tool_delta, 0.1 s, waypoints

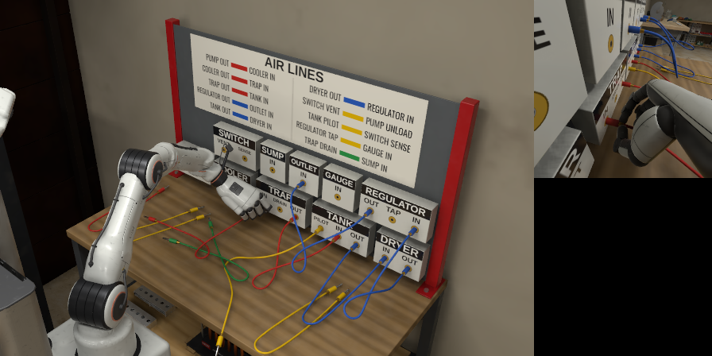R -25 1196 1698, 32 87 37, 75 1 -66, 0, tips 24 53 154, 29 78 157, 9 62 93, -14 59 83, -31 59 75. Base. Camera 1251, 0 53 85, 100 0 0

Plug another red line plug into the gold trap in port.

R500500502500499499509t500491501i495512499m499499511r500499507l501497509 B500500500
